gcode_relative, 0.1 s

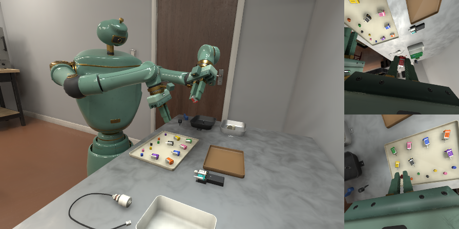R 582 123 107, 23 30 -93, 52 -84 -14, 9. L 706 165 226, 39 -56 -73, 92 16 36, 19. Camera 1206 -244 358, -81 51 -30, 52 85 4

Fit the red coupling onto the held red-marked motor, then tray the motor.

T1 G91 G1 X9.4 Y-1.3 Z14.8 A3.0 B0.2 C-2.0 S0.0
T2 G91 G1 X0.0 Y0.0 Z0.0 A0.0 B0.0 C0.0 S0.0
